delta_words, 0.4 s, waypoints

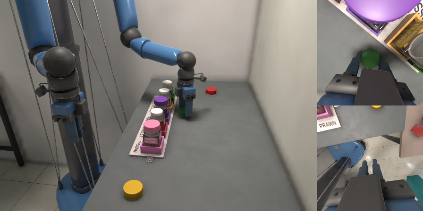R -252 399 603, 0 100 0, -16 0 -99, 17. L 105 513 958, 0 100 0, -30 0 95, 54. Base. Camera 541, -1 45 89, 100 2 0

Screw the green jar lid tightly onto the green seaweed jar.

R right 0 tipaway 0 L up 40 away 10 ccw 29 close 14 B500500500
